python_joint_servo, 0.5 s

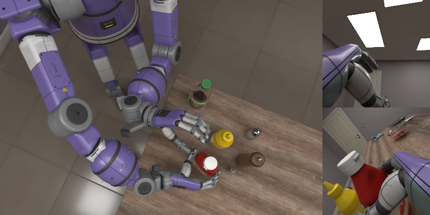R joints 98 3 -130 40 -141 -42 -41, 591 136 116, -37 86 -34, 92 40 0, 82, tips 15 -2 124, 21 94 125, 4 96 125, -12 96 122. L joints 37 -2 -41 103 -96 -80 94, 525 100 272, 89 42 -15, 10 -51 -85, 70, tips 15 -5 124, 21 -89 126, 4 -89 125, -12 -90 122. Torso joints 506. Camera 547 -8 1042, -19 8 -98, 37 93 0
right.servo_j([1.703, 0.056, -2.277, 0.693, -2.455, -0.741, -0.715])
right.gripper.move(0.082)
right.move_thumb(0.015, -0.002, 0.124)
right.move_index(0.021, 0.094, 0.125)
right.move_middle(0.004, 0.096, 0.125)
right.move_ring(-0.012, 0.096, 0.122)
left.servo_j([0.652, -0.029, -0.719, 1.791, -1.672, -1.400, 1.646])
left.gripper.move(0.070)
left.move_thumb(0.015, -0.005, 0.124)
left.move_index(0.021, -0.089, 0.126)
left.move_middle(0.004, -0.089, 0.125)
left.move_ring(-0.012, -0.090, 0.122)
torso.move(0.506)

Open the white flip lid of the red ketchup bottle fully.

right.servo_j([1.693, 0.044, -2.281, 0.665, -2.458, -0.753, -0.707])
right.gripper.move(0.059)
right.move_thumb(0.015, 0.002, 0.124)
right.move_index(0.021, 0.085, 0.125)
right.move_middle(0.004, 0.087, 0.125)
right.move_ring(-0.012, 0.087, 0.122)
left.move_thumb(0.015, -0.004, 0.124)
